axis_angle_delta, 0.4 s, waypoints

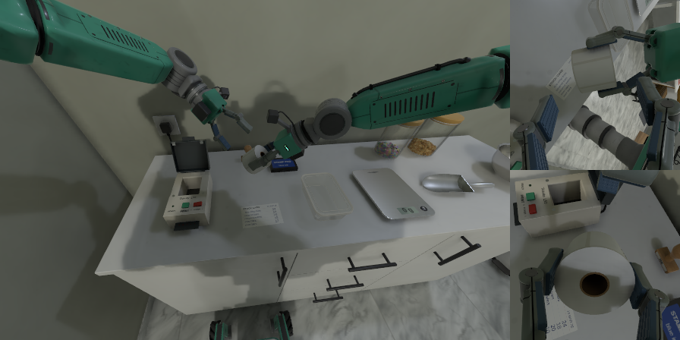R 510 -59 167, 26 71 -65, 90 -42 -10, 66. L 539 -5 219, -35 -61 -71, -24 -67 70, 82. Camera 128 -10 478, 73 -8 -68, -11 -99 0

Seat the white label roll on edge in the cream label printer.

right position: 0.0 0.0 0.0; gripper: 5.6
left position: -1.1 -2.2 -2.5; rotation: 0.22 0.98 -0.03 0.6
